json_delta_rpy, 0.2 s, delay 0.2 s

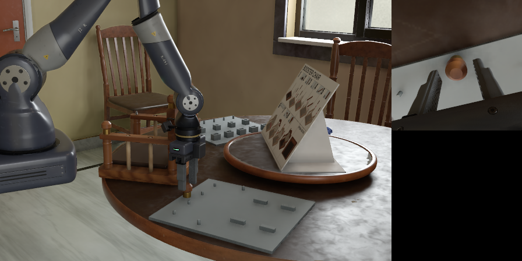R 445 -114 48, -1 0 -100, 83 56 -1, 45. Base. Camera -83 -1221 535, 43 86 -27, 90 -44 1

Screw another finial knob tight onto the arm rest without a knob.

{"arm": {"position": {"x": 0.0, "y": 0.1, "z": -0.5}}}
